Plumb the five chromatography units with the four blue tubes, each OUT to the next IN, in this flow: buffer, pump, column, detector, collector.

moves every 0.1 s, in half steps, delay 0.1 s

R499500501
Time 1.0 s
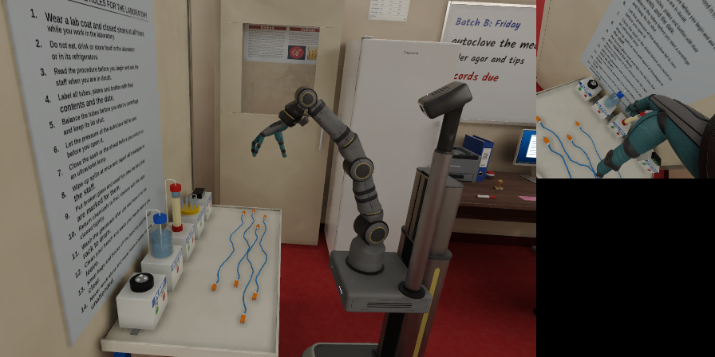C519 R505575519500600500400500496081t513490603i518589604m503590605e584585532

R499494501e500494500
R499480501e500480500
R499460501e497464500
R499442501e487454498
R499432501e480450497
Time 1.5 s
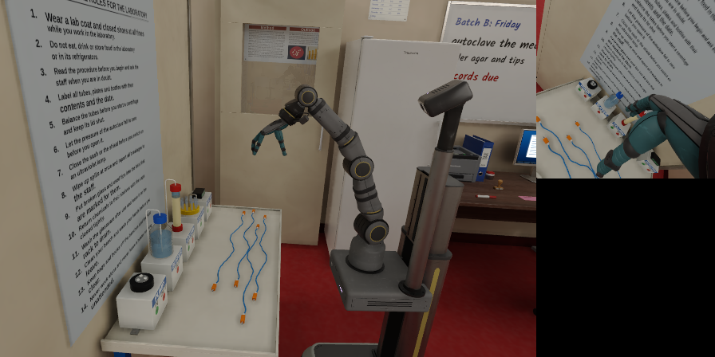C519 R505572519500600500400500496081t513490603i518589604m503590605e583584532

R499434501e486446497
R499444501e508438500
Re520448503
hold
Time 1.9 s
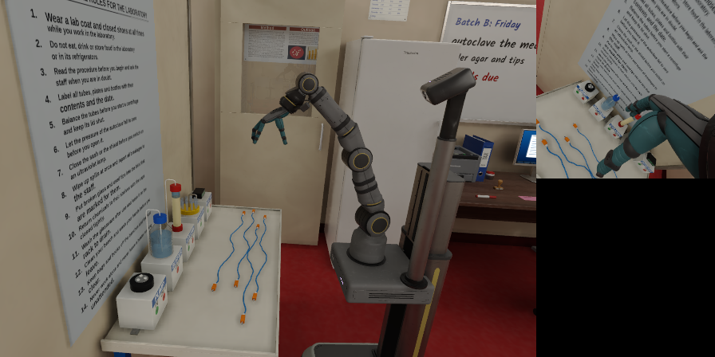C519 R505563519500600500400500496081t513490603i518589604m503590605e581576531

hold
hold
hold
hold
B502499500
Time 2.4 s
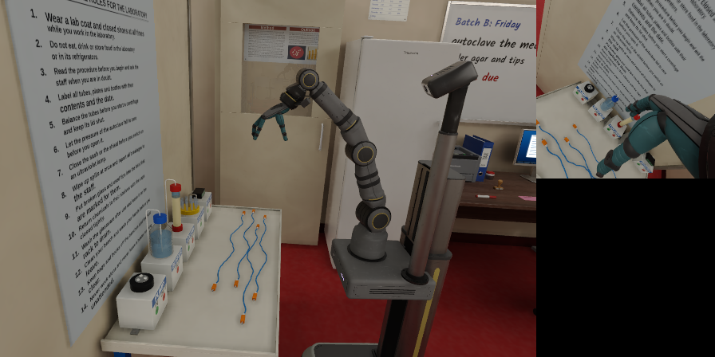C519 R505561519500600500400500496081t513490603i518589604m503590605e584571532

R499498501 B508495499
B517490497
B526483496
B535478495
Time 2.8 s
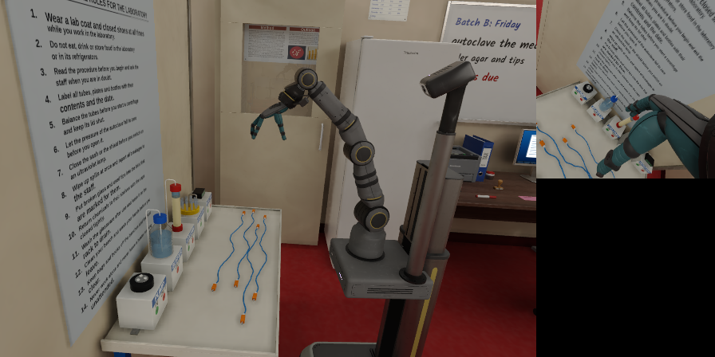C519 R503560521500600500400500497081t513490603i518589604m503590605e580571534

B543472494
B550469492
B555465491
B559463491
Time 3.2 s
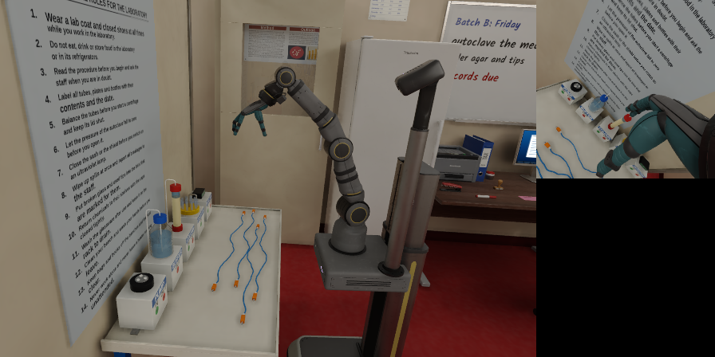C519 R485560533500600500400500498081t513490603i518589604m503590605e563571544

B561462491
B561462491
B559463491
B556465492
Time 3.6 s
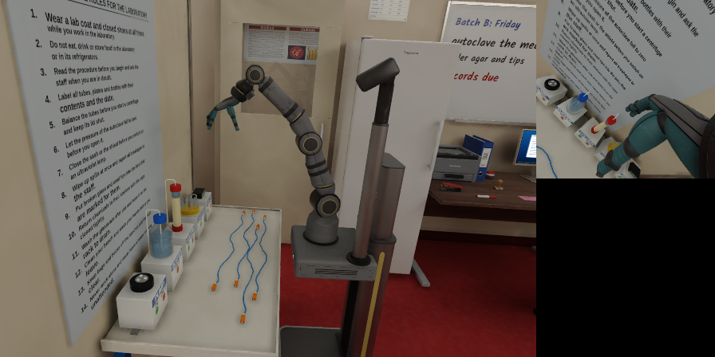C519 R460560551500600500400500501081t513490603i518589604m503590605e539571560

B551468492
B545471493
B538476494
B529482496
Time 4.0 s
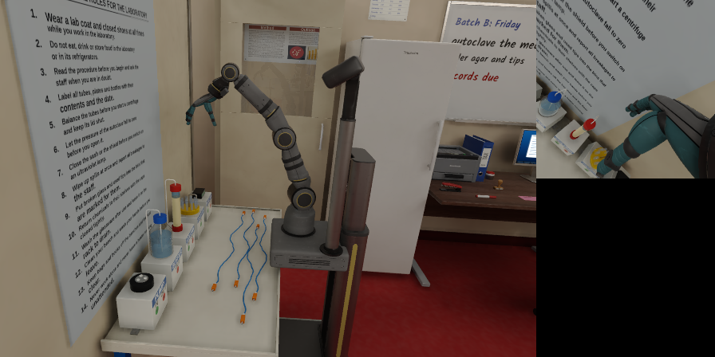C519 R439561568500600500400500503081t513490603i518589604m503590605e518571575

B520488497
B510494498
hold
hold
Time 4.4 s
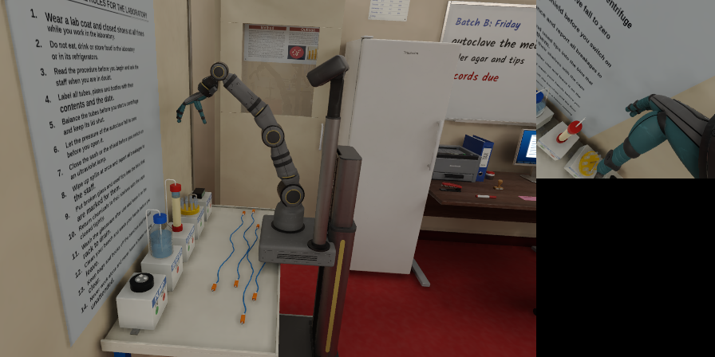C519 R429561575500600500400500504081t513490603i518589604m503590605e509571581

hold
hold
hold
hold
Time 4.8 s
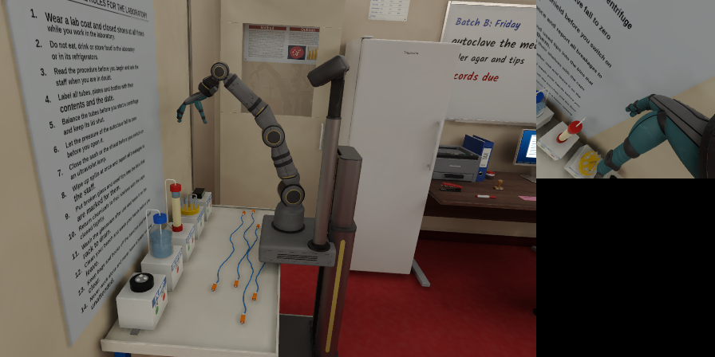C519 R430560575500600500400500504081t513490603i518589604m503590605e509571581

Ri501500500
Rm501500500
Ri502500500m502500500
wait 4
R503510509503500500500t500501500i500497501m500499500
R508522517t500506501i500491501m500493500
R518546536506500500500t500511501i500486501m500488500
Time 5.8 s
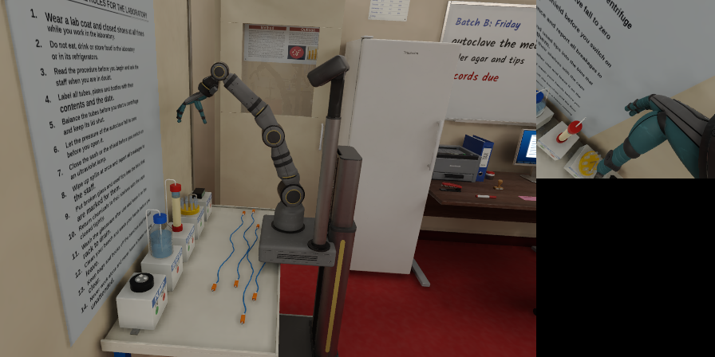C519 R430561575500600500400500504081t513490603i520588604m505589605e509571581

R527572554507500502500t500515501i500488500m500488500
R538600574507500502500t500513500i500490500m500488500
R546622589507500502500t500512500i500489500m500488500
R552636597t500512500i500489500m500488500
